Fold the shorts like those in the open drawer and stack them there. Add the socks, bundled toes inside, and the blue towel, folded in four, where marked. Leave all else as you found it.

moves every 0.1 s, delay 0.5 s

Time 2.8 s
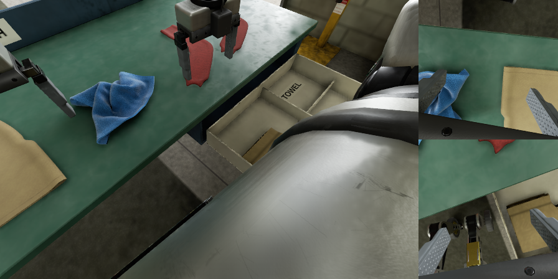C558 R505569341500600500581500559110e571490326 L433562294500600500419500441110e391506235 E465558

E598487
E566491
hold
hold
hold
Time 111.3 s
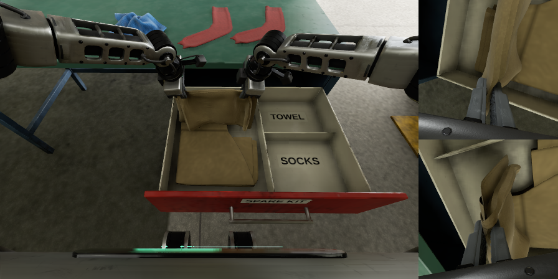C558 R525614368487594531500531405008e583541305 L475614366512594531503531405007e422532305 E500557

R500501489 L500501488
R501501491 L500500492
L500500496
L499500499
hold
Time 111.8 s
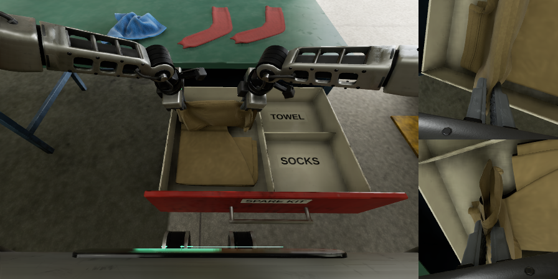C558 R526616358487594531500531405008e589541302 L476617357512594531503531405007e417531303 E500557

hold
hold
hold
R500501496 L500502496
R500504491 L500504491
R500507486 L500506486
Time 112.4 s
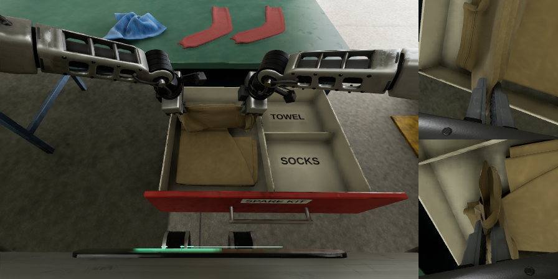C558 R526617355487594531500531405008e591541301 L476617354512594531503531405007e416531303 E500557

R500508484 L500508484e498499499
R500508483 L500509483
R500509483 L501509483
R500510483 L500510483
R500510484 L500510484
R500510484 L500510484
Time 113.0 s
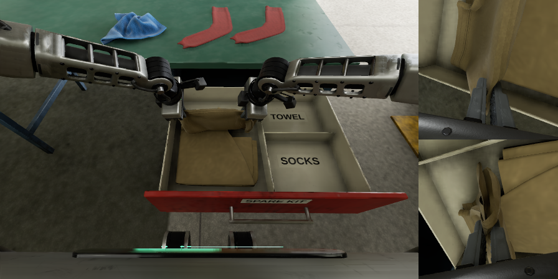C558 R526619350487594531500531405008e592542300 L476619349511594531503531405007e415531302 E500557

R500510484499500500500 L500510484500499500500
R500511484 L500511484
R501512485498500500500 L500512484499500501500
R501512485 L500512485498501501500
R500512485498500500500 L500512485498501500500
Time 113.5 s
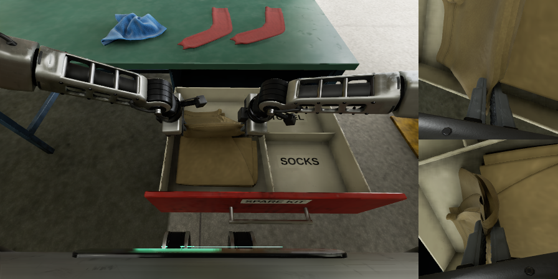C558 R526625341487594531500531405008e594545298 L476625340511594531503531405007e413534301 E500557

R500513485498500500500 L500513485498500500500
R500513485498500500500 L500513485498500500500
R500513486498500500500 L500513485497500500500e502507500
R500513485497500500500e500505499 L500513485497500500500e502506500
R501513484496500500500 L501512485496501500500e502506500
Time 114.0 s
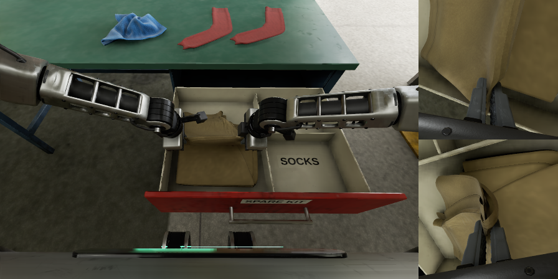C558 R526632332487595528500528404008e596549296 L476632332511595529503529404007e413538301 E500557

R500512484495499500500 L500512484495501500500e501506499
R500513484493499500500 L500513484494500500500e501506499
R500512484493500500500 L500513484493500500500e503506500
R500511485494500500500 L500511485493501500500
R500509488494500500500 L500509488494501500500
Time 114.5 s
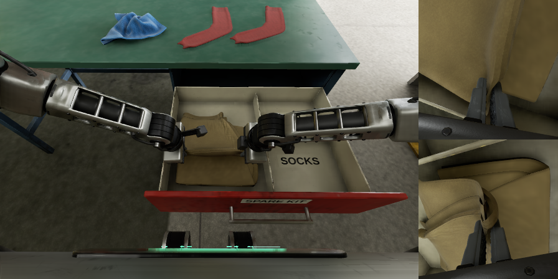C558 R527639324487596523500524403008e596552294 L477639323511596525503524403007e413542300 E500557

R500506491495500500500 L500507491496500500500
R500505493497500500500 L500505493497500500500
hold
hold
hold
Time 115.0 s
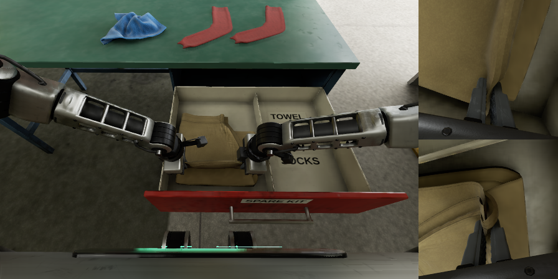C558 R527645316487598512501513401008e595555294 L477645315511599513503513401007e415546300 E500557

R500500499499500500500 L500500499
R500501498498500500500 L500501498498500500500
R501503496496500500500 L500503496496501500500
R501506494494500500500 L500505495494501500500
R500507493493499500500 L499507493493501500500e501507498
R500506493493499500500 L499506493494500500500e498509496
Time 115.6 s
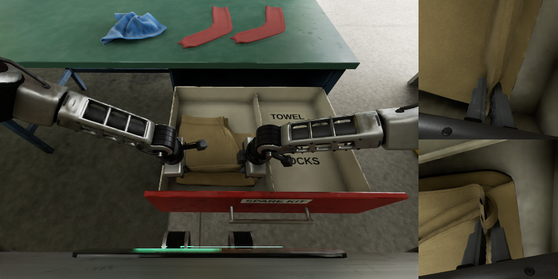C558 R527647314487599509501509400008e594556294 L477647313511599510503509400007e415547300 E500557

R501506493494500500500 L499505494495500499500e497508496
R501506494495500500500 L500505495495501499500e500506498
R501505495496500500500 L500504496496501500500
hold
hold
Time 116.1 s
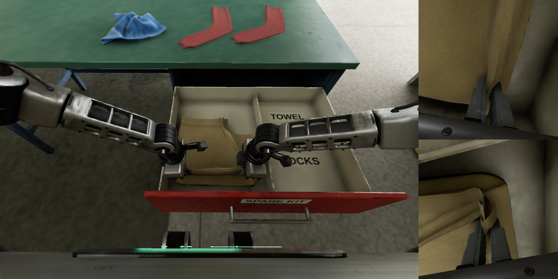C558 R527649311488599499502499400008e593557294 L477650310512599500502500400007e416550299 E500557

R501506491494499499522 L499504493495500501522
R501506486490499498526 L499504488491500501526
R501503483486499498500 L499501485487500501500
R501494488485499499500 L500493488485500500500
R501490486483499500497 L500489486484501500500
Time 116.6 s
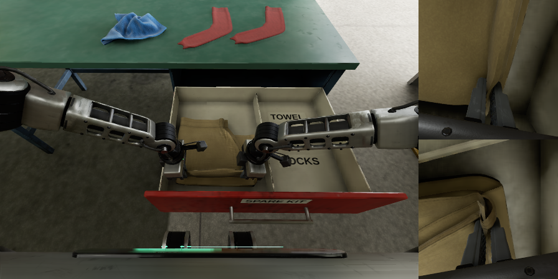C558 R527650311487599496502496400009e592557294 L477650309513599496501496400008e415551299 E500557

R500485487485499500500 L501484488485501500503
R499479494492500500505 L501479494
R500476500498500500508 L500476500499500500503
R500473503501500500500 L500474503
R500472505502500500500 L500472505502500500500
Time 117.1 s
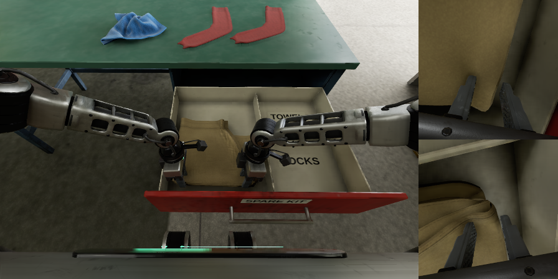C558 R528649304490596475503475403034e590558295 L477649303512596476501476403034e416552298 E500557

R500473506503500500500e508482502 L500473506504500500500
R500474507505500500500e507482502 L500474507505500500500
R500475509506501500500e506484501 L500475509505500500500
R500475511506501500500 L500475511505500500500
R500475512505500500500 L500475512506499500500
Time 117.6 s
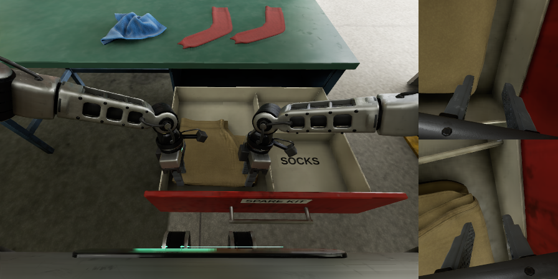C558 R528637302490594466504466406040e592553296 L477636302512594467500467406040e414547299 E500557

R500475512505500500500 L500475513506499500500
R500476513506500500500 L500476513506500500500e497481500
R500477513506500500500 L500476512506500500500
R499477511505500500500 L500477511505499501500
R500477510505500499500 L499477510504499501500
